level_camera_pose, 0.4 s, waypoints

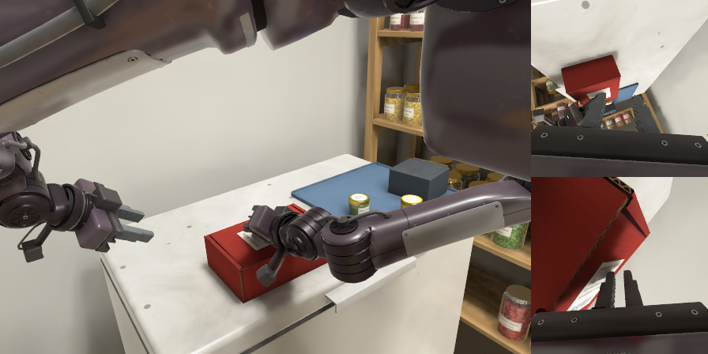R -49 416 697, -51 40 76, -72 -68 -12, 12. L -240 341 605, 48 61 63, -50 -40 77, 38. Base. Camera 1363, -2 40 92, 100 6 0
R488604424449540576428432488012 L440585401548561563450460577038 B500500500

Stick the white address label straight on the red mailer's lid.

R496604429450541577427432489012 L440585401548561563450459577038
